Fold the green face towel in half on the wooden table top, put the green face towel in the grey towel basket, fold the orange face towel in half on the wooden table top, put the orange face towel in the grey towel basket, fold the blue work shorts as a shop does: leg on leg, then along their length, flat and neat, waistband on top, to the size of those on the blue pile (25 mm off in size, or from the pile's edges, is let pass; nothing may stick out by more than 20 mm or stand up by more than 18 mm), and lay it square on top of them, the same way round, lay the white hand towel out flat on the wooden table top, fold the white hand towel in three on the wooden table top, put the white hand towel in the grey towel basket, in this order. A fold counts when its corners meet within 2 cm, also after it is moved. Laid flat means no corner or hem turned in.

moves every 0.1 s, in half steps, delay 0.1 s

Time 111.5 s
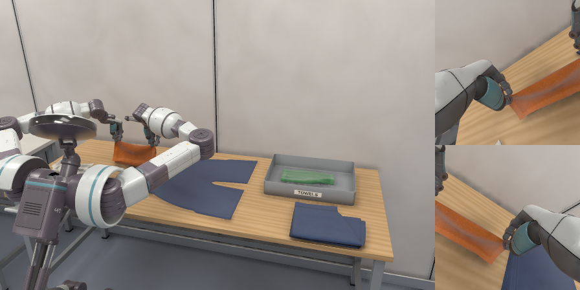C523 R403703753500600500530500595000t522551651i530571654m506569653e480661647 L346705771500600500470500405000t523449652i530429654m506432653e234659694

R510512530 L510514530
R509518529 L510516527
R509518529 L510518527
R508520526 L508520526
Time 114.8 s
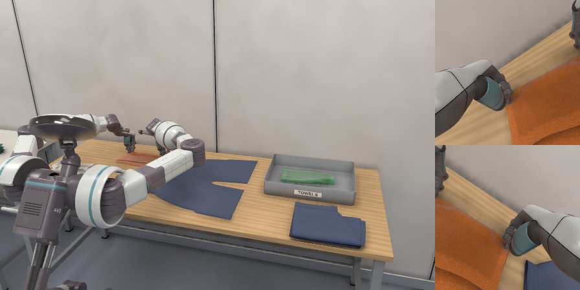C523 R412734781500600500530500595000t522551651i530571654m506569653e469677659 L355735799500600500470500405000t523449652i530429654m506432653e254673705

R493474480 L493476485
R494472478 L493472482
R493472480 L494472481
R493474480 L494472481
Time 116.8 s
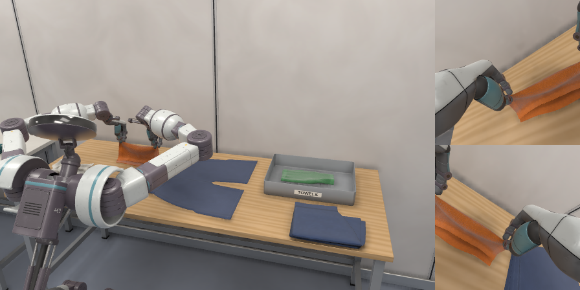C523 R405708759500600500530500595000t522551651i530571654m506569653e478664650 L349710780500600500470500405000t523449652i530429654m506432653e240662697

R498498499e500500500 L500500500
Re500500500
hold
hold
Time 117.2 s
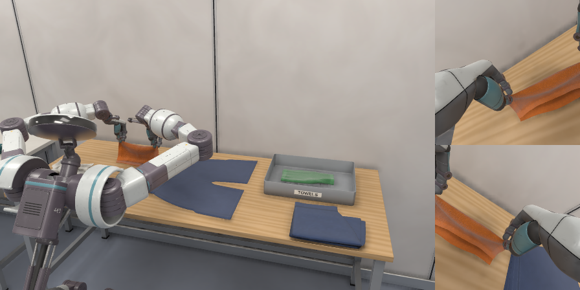C523 R405708759500600500530500595000t522551651i530571654m506569653e478663649 L349709779500600500470500405000t523449652i530429654m506432653e240661697

R498496496 L500498497
R497492490 L499494494
R497490488 L498492493
R497490488 L498492493
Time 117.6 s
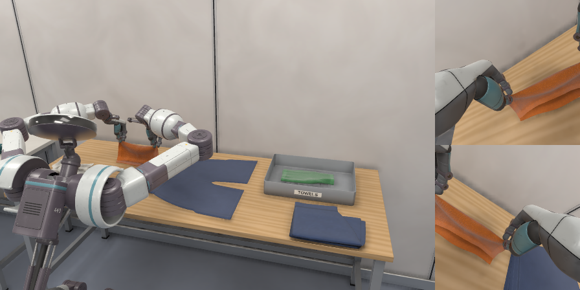C523 R405707758500600500530500595000t522551651i530571654m506569653e478663649 L349709779500600500470500405000t523449652i530429654m506432653e240661697

R495492489 L498494493
R497492490 L499494494
R498494493
hold
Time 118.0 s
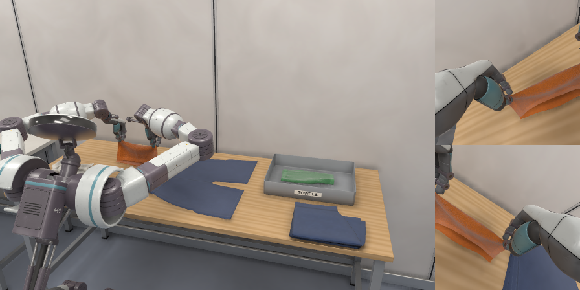C523 R404705755500600500530500595000t522551651i530571654m506569653e479662648 L348707777500600500470500405000t523449652i530429654m506432653e239660697

hold
hold
hold
hold
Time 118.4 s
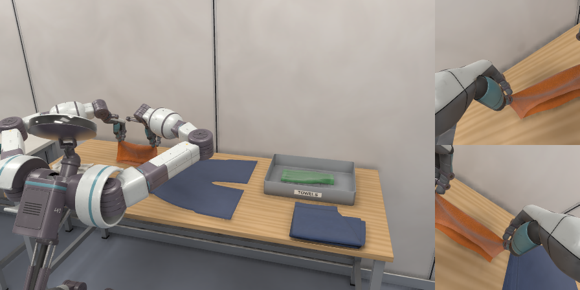C523 R404705755500600500530500595000t522551651i530571654m506569653e479662648 L348707777500600500470500405000t523449652i530429654m506432653e239660697

hold
hold
L498500499
hold
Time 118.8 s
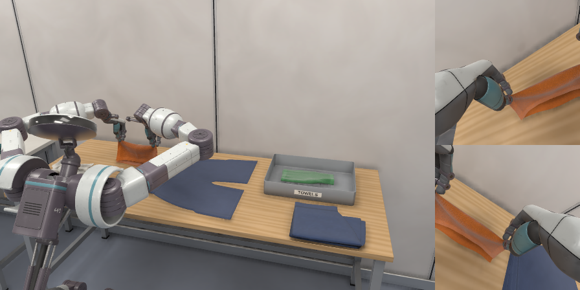C523 R404705755500600500530500595000t522551651i530571654m506569653e479662648 L348707777500600500470500405000t523449652i530429654m506432653e239660697

hold
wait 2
R498500496
R497500490
R495498486
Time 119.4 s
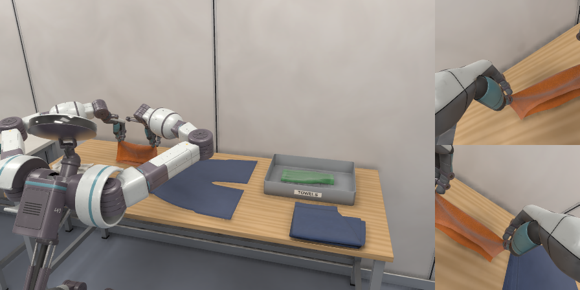C523 R403705755500600500530500595000t522551651i530571654m506569653e479662648 L348707777500600500470500405000t523449652i530429654m506432653e239660696

R496498485
R497500488 L501500498
R499504492 L501502498
R501508496 L500508500
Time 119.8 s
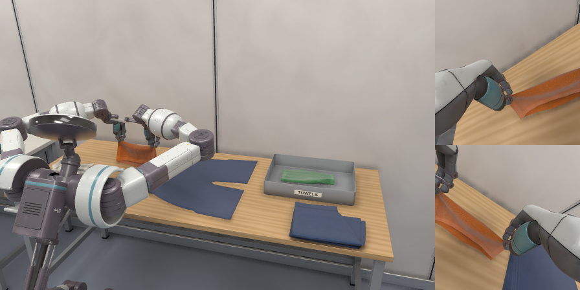C523 R403705752500600500530500595000t522551651i530571654m506569653e480662647 L348707777500600500470500405000t523449652i530429654m506432653e239660696

R501514498 L499512502
R500516500e500500500 L499514502
R498518499 L500514500
R498514499 L500512500
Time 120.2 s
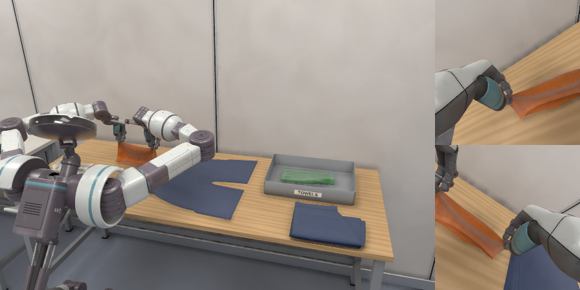C523 R403708752500600500530500595000t522551651i530571654m506569653e480663647 L348709777500600500470500405000t523449652i530429654m506432653e238661696

R500512500 L502508501
R500506500 L502504501
hold
hold
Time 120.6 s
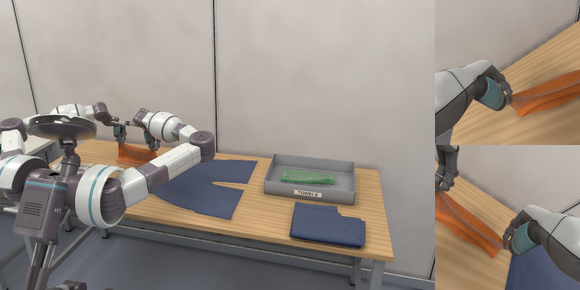C523 R403710751500600500530500595000t522551651i530571654m506569653e480664647 L348711777500600500470500405000t523449652i530429654m506432653e238662697

hold
hold
R501504506500502500500 L502504504
R505508511 L503508510500502500500
R506514519500504500500 L504514518500504500500
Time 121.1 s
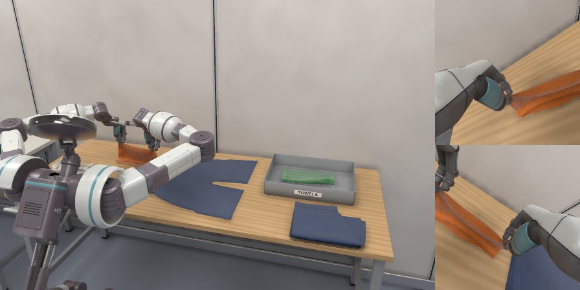C523 R403710752500600500530500595000t522551651i530571654m506569653e480664647 L349711777500600500470500405000t523449652i530429654m506432653e239662697

R508520523500504500500 L506520522500504500500
R508522526500504500500 L508522523500504500500e511518508
R508522526500506500500 L506522522502506501500
R508520526e490506510 L506522522502506501500
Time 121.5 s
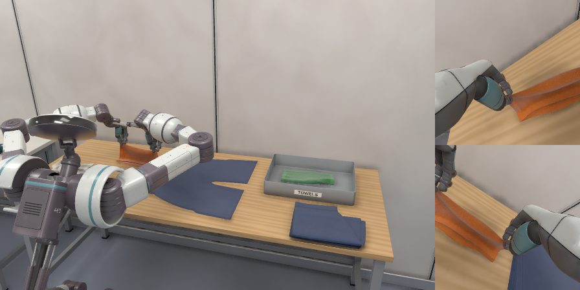C523 R404713755500600500532500595000t522551651i530571654m506569653e479666649 L350714781500600499468500405000t523449652i530429654m506432653e241664698

R505520524500504500500e487500511 L506520522501504498500
R509522521501506498500e491508509 L507522520501504498500
R507524520e489512512 L506522519500504500500
R508528523500502500500e490514510 L507526520
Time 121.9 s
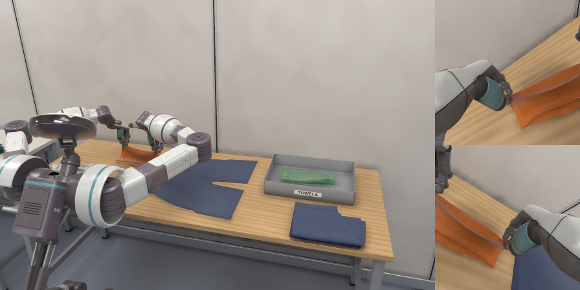C523 R406717761500600500536500593000t522551651i530571654m506569653e476667652 L351719786500600500464500407000t523449652i530429654m506432653e243666700

R507522525 L506522522
R507524520 L507526518
R506526519 L507526518e514518508
R507526520 L507526518e514518508
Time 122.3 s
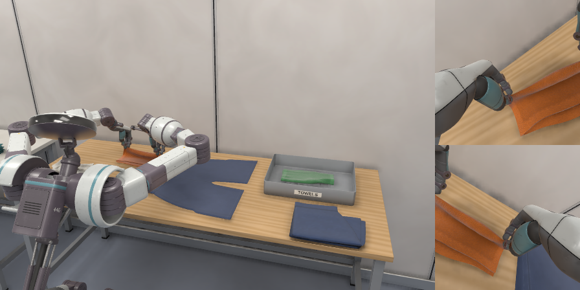C523 R407722765500600499537501593000t522551651i530571654m506569653e474670653 L352724790500600499463499407000t523449652i530429654m506432653e247668701

R507528520 L506528519e512518507
R507526518 L507526518
R505526516 L507526515
R505524514 L505524514
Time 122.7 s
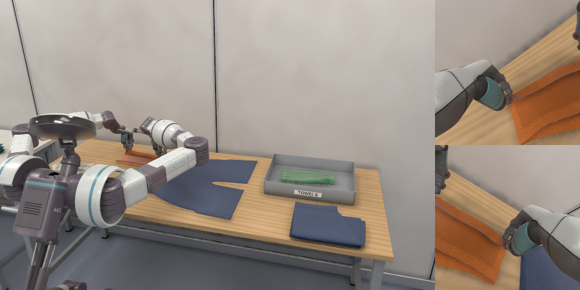C523 R409729770500600499537501593000t522551651i530571654m506569653e473674655 L354730794500600499463499407000t523449652i530429654m506432653e250671703

R505524511 L503524510
R504518508 L502520507
R504512505e499500502 L502514504
R502506501
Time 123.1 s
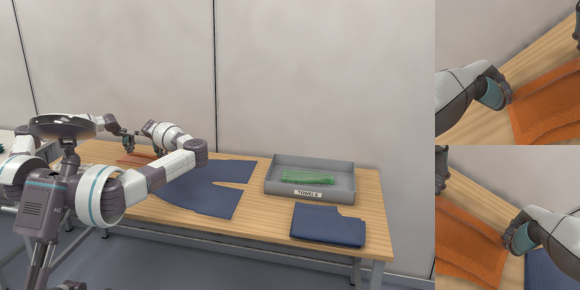C523 R409733772500600499537500593000t522551651i530571654m506569653e472676656 L355734796500600500463499407000t523449652i530429654m506432653e252673704

R500504500
hold
hold
Rt501507498
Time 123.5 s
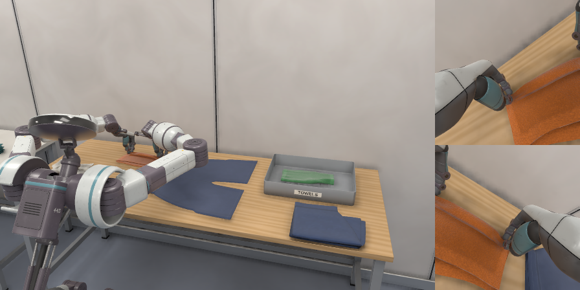C523 R410734773500600500537500593000t522551651i530571654m506569653e472676656 L355735796500600500463500407000t523449652i530429654m506432653e252673704

R502502501t501504499i500495498 L500500503t500495498i499506498m501500500
Rt500496501i500499500m500503501 Lt499502500i499502499m500497501
R500502503t500490502i500504501m500506502 Lt499510501i499496500m500493501
R500500503t500489502i500505501m500507502 L502500501t499511502m500493502
Rt500489502 Lt499510502i500495501m500495501
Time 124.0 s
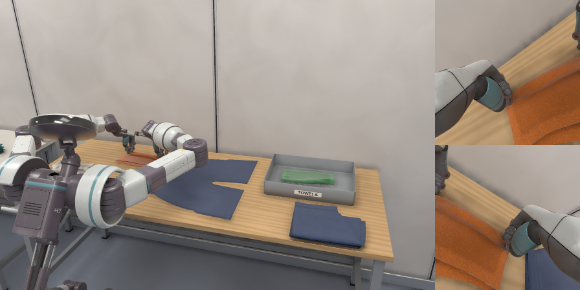C523 R410734773500600500537500593006t522546652i530572654m506573654e472676656 L355735797500600500463500407006t522454652i530428654m506427654e252673704

Rt500492501m500502500 Lt500504501i500498501
L500500500
Rt500496500i500501500m500501500 Lm500499500
Rt500497500i500503500m500503500 Lt500503500i500497500m500497500
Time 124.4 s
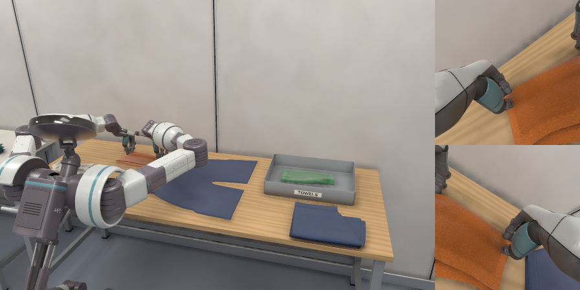C523 R410734773500600500537500593018t522537653i530576655m506576654e471676656 L355735797500600500463500407016t521460654i529424655m506424654e252673704

Rt500499500 L500500503m500497500
R502500501t500501500
hold
hold
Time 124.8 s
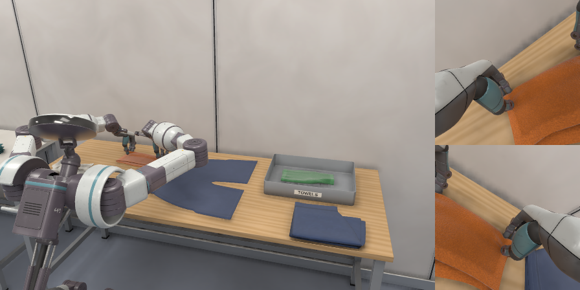C523 R410734773500600500537500593022t521536653i530578655m506579654e471676656 L355735797500600500463500407021t521463654i530421655m506421654e252673704

Rt500499500i500502500m500501500 Lm500499500
R499500502t500497500i500504500m500504500 Lt500503500i500496500m500496500
hold
hold
hold
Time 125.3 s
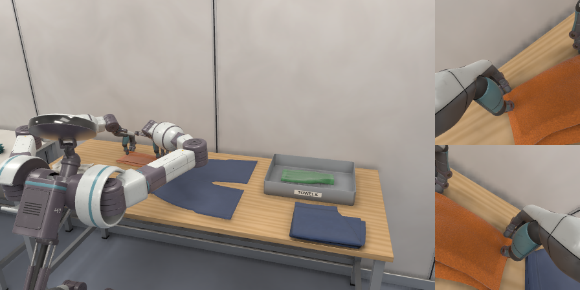C523 R410734773500600500537500593027t521534653i530582655m506582654e471676656 L355735797500600500463500407026t521465654i530418655m506418654e252673704

R500498500
Rt500499500
Rt500496500i500504500m500504500 L502498501t501504500i500497500m500496500
R502500501 L500498503
Lm500497500
